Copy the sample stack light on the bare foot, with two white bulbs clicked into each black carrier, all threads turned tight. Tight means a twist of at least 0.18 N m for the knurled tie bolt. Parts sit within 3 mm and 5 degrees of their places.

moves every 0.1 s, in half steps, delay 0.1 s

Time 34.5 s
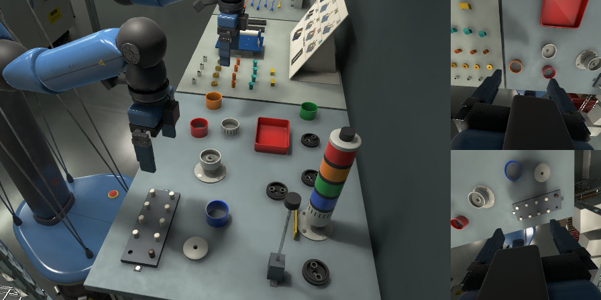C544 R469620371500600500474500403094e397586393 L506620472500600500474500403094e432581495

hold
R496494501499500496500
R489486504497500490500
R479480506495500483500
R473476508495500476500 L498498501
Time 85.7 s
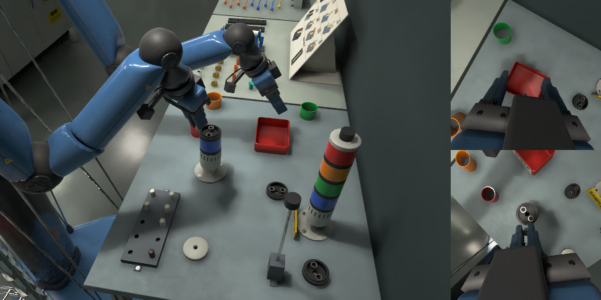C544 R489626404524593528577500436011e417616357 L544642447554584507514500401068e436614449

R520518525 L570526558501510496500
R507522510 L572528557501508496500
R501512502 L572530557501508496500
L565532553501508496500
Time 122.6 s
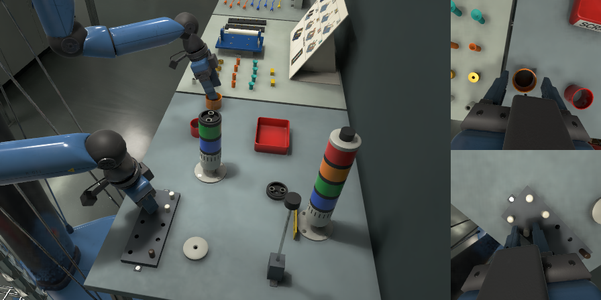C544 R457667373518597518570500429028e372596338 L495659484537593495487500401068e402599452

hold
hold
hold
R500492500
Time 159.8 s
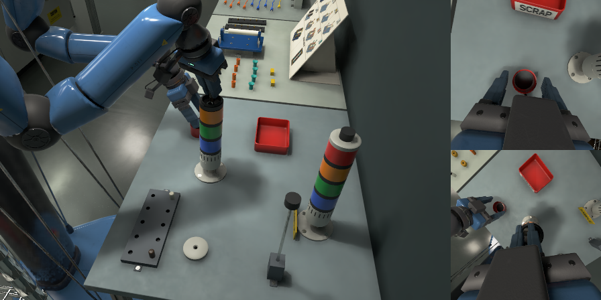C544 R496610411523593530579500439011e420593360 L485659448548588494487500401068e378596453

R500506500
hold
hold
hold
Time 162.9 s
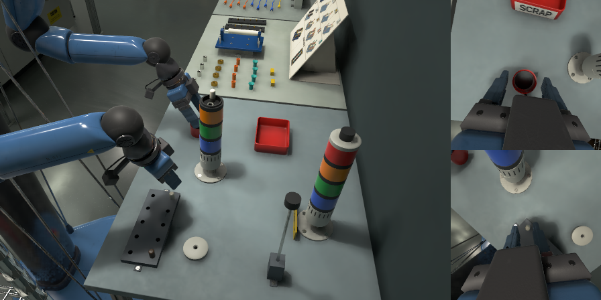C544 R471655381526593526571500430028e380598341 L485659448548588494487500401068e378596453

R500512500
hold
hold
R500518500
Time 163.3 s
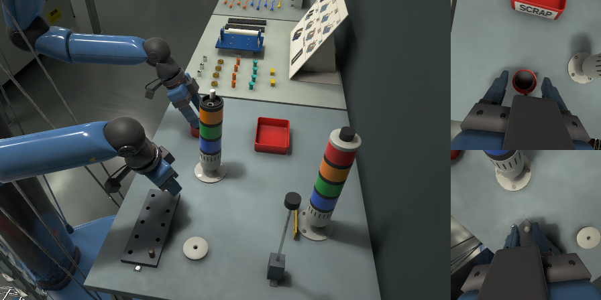C544 R471659380526593526571500429028e380598341 L485659448548588494487500401068e378596453

R500536500
R500534500
R500524500
R500512500
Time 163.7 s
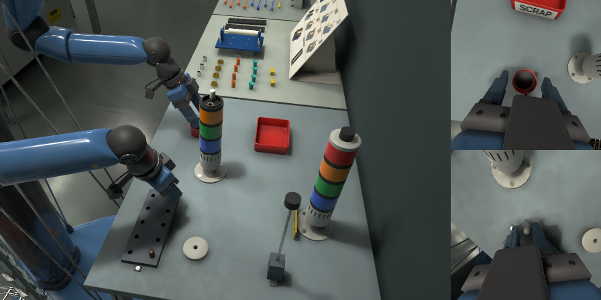C544 R471665380526593526571500429028e381598341 L485659448548588494487500401068e378596453

hold
R500500500
hold
R500500500500500500472
hold
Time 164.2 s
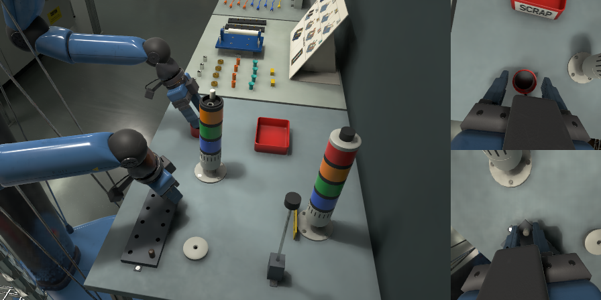C544 R471667380526593526571500429028e381598341 L485659448548588494487500401068e378596453

hold
hold
hold
hold
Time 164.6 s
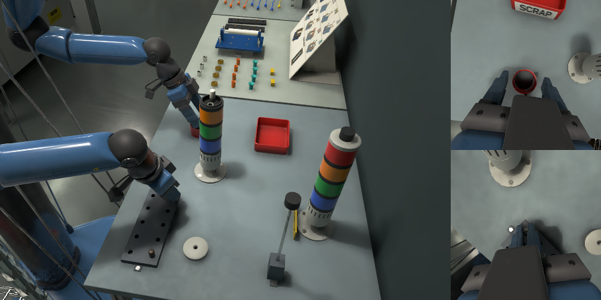C544 R471667380526593526571500429011e381598341 L485659448548588494487500401068e378596453

R500498500
R500486500
R500472500
R501454502
R503436503500498500500
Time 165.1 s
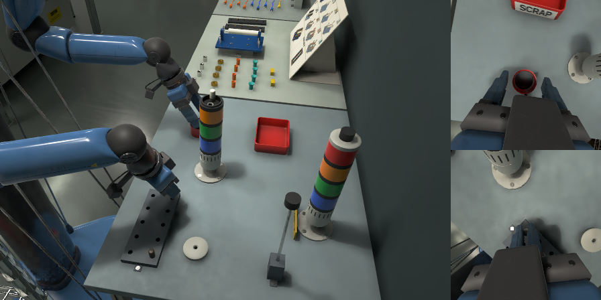C544 R471662380526593526571500429011e380598341 L485659448548588494487500401068e378596453

R507418508500496500500
R513408515500494500500
R519406521500494500500
R525406526500494500500
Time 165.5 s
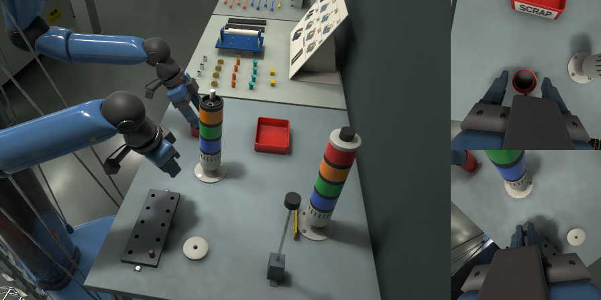C544 R474644383526593527573500432011e382598341 L485659448548588494487500401068e378596453

R530408529
R532410530501496502500
R533412534501494502500
R537414539500494500500
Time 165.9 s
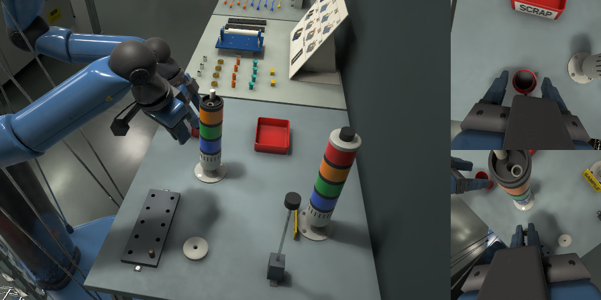C544 R480623389525593528575500434011e394599346 L485659448548588494487500401068e378596453

R540418542500494500500
R543424543500494500500
R543438543500496500500
R540456542500496500500
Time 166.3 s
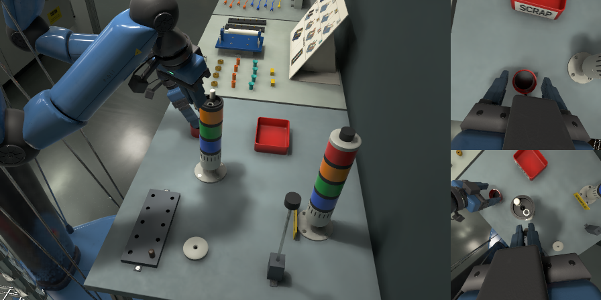C544 R489606399524593529578500438011e412596354 L485659448548588494487500401068e378596453

R527490527
R512518513
R503518503
hold
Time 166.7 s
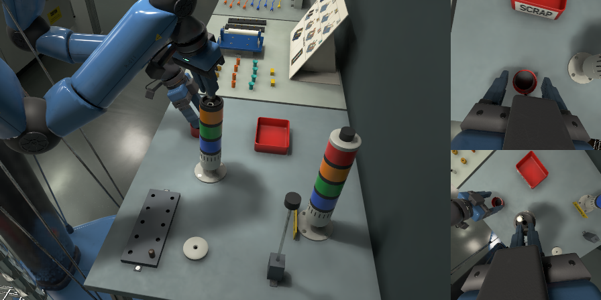C544 R494605404523593529579500439011e420594358 L485659448548588494487500401068e378596453

hold
R500500500
hold
hold
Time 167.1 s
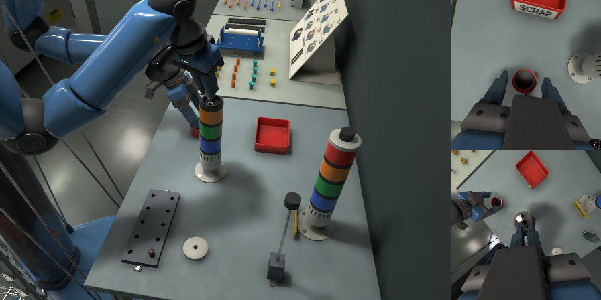C544 R494605404523593529579500439011e420594358 L485659448548588494487500401068e378596453

R502502501 L500526500
R505506503 L501550498
R504512501 L501546498
R502514499 L500532500
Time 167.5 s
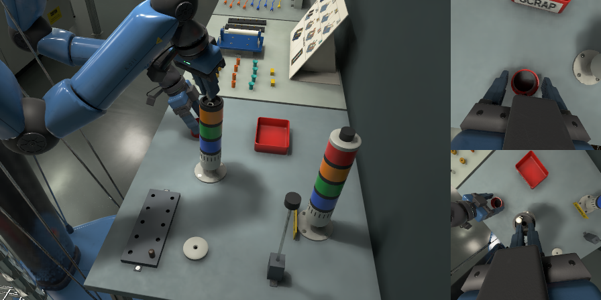C544 R495606404523593529579500439011e420594358 L485666448548588494487500401068e379596453

R500518500 L498516501
R500520500 L498504501
R500518500
R500516500
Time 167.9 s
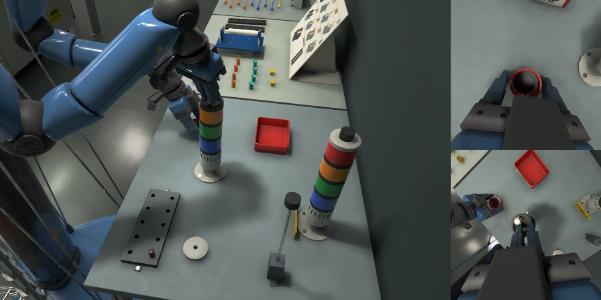C544 R495610404523593529579500439011e418594357 L485669448548588494487500401068e380596453

R500514500
R501520502
hold
hold
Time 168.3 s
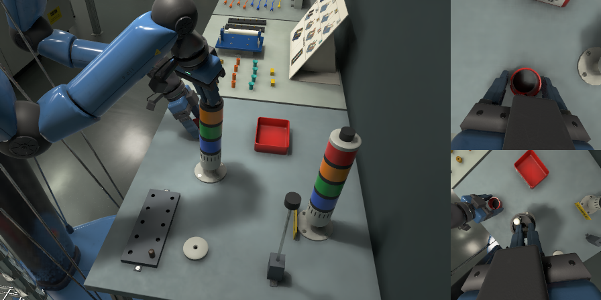C544 R495611404524592530579499439011e417595357 L485669448548588494487500401068e380596453

R500508500
R500496500
R500494500
hold
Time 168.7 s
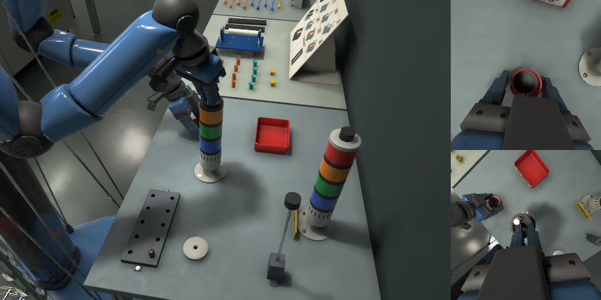C544 R495611404523593529579500439011e418595357 L485669448548588494487500401068e380596453

hold
hold
hold
hold
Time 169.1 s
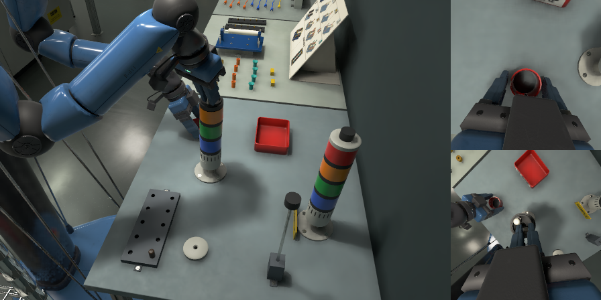C544 R495610404523593529579500439011e418595357 L485669448548588494487500401068e380596453

hold
hold
hold
hold
R500502500
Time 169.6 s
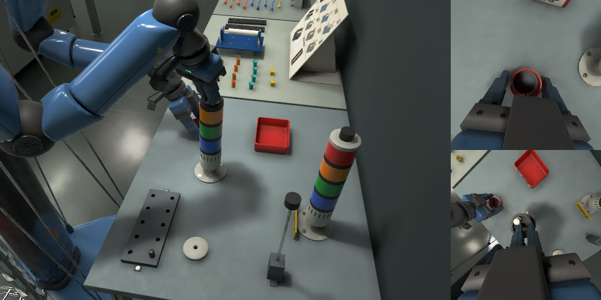C544 R495610404523593529579500439011e418594357 L485669448548588494487500401068e380596453

R500506500
hold
R500502500
hold
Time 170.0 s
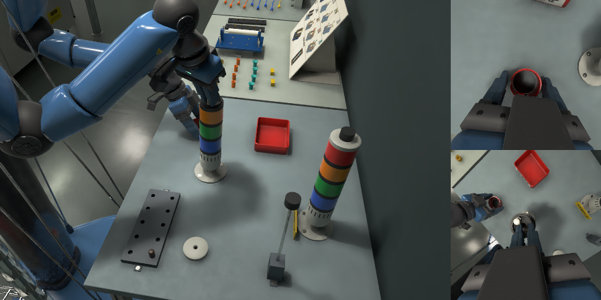C544 R495611404523593530579500439011e418595357 L485669448548588494487500401068e380596453

hold
R500502500500500500540 L500500500500500500482
R500502500500500500540
R500502500500500500540
R500502500500500500540
R500500500500500500540
R500498500500500500534
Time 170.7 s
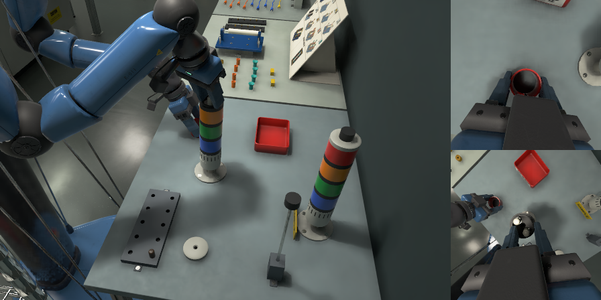C544 R495611404523593530579500439041e418595357 L485669448548588494487500401055e380596453

hold
L498500501500500500494
R500500500
hold
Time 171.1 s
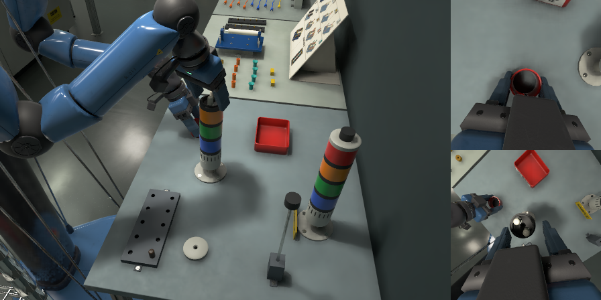C544 R495611404523593530579500439068e418595357 L485669448548588494487500401055e380596453

R500488500 L500494500
R500468500 L500484500
R498464488500502500500 L499468498
R496476466500508500500 L496448493500502500500
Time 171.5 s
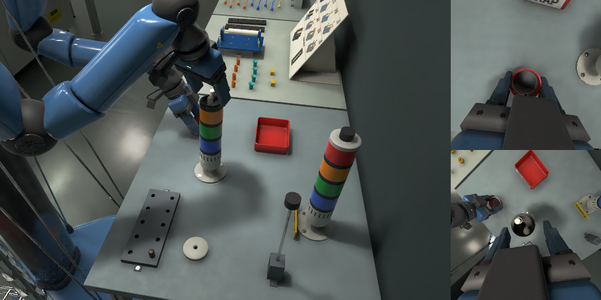C544 R495607404523593530579500438068e419594357 L485666448548588494487500401055e380596453

R493502444502514499500 L490430486500504500500
R490534428503518497500 L483418478500504500500
R490552419503522497500 L478414469500504500500
R492560419503522497500 L478414461500504500500
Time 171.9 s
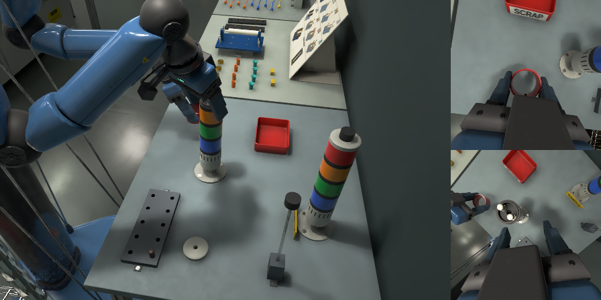C544 R494610391528592528571500430068e414596353 L482650444548588492484500401055e375595454

R493564423503522497500 L481416458500504500500
R492566427501522498500 L484418455500504500500
R493568429501522496500 L487420452500504500500
R493570429501522496500 L493420450500504500500
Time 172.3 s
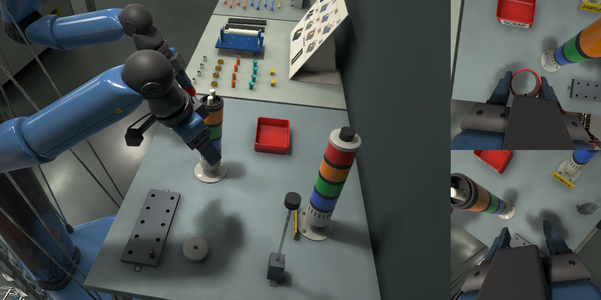C544 R492624373534591525558501419068e400599346 L478631434548587491482500402055e373594459

R493572431501522496500 L500420446498504501500
R494576433501522496500 L508422443498504501500
R495578435501522496500 L516424443500504500500
R494580439501522496500 L526426442501504502500
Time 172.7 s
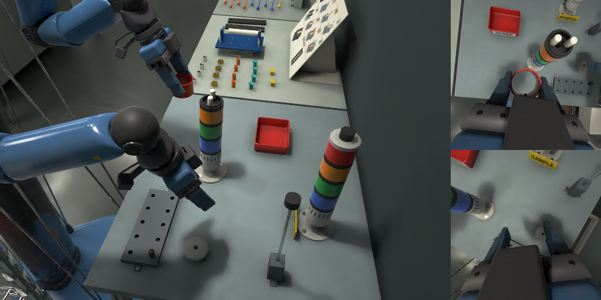C544 R491641358541589520544500410068e388599345 L478614423548587490479500402055e383597461

R494578447501520496500 L539432444501506502500
R498572459499518498500 L551438447
R499562471499516498500 L556454451500504500500
R499548484499512498500 L559474461
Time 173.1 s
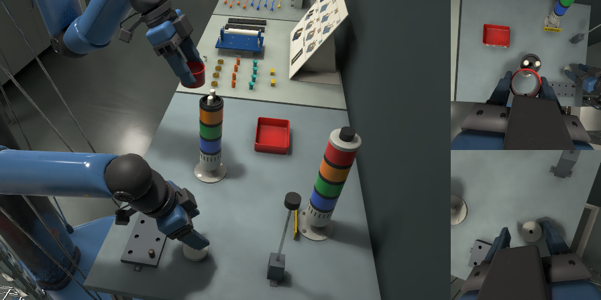C544 R490658348545588515530500405068e384599346 L487599411547588489476501403055e405599451

R498530494499508498500 L545498476498502501500
R500512500 L520520490498502499500
R498500501 L502526499
hold
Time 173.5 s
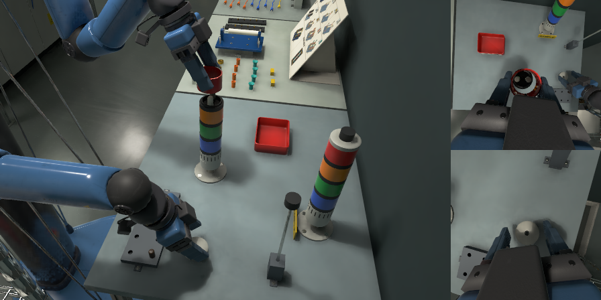C544 R490664346547588512525500403068e384599346 L495601406546588487474500403055e414598445

hold
L500500500
hold
hold
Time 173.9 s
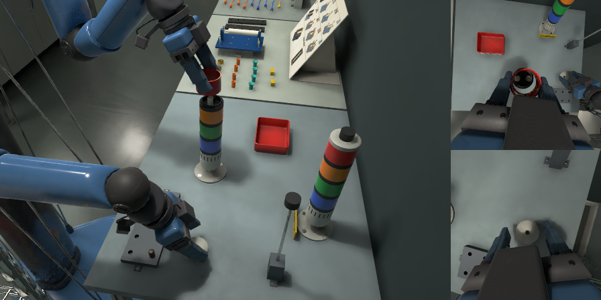C544 R489663346547588512525500403068e383598346 L495601406547587487474500403055e412598446

hold
L501498502
hold
hold
